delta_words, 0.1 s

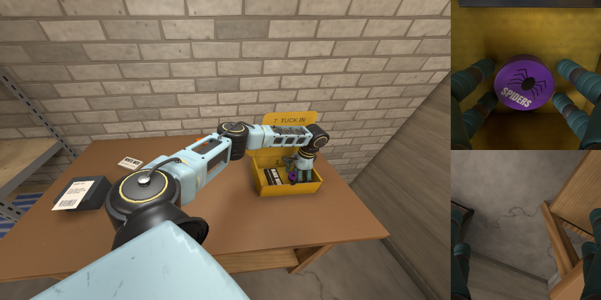R 328 415 -58, 0 100 0, -58 0 82, 112, tips 19 -66 131, 19 66 131, -19 66 131, -19 -66 131. L 311 529 432, 0 100 2, -8 -2 100, 56, tips 19 36 131, 19 -36 131, -19 -36 131, -19 36 131. Base. Head 55 41. Camera 1420, 0 66 76, 100 0 0

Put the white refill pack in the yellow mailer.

R right 0i500500500m500500500r500500500 L left 1 up 60 open 22t500511500i500489500m500489500r500512500 B500500500 E500500
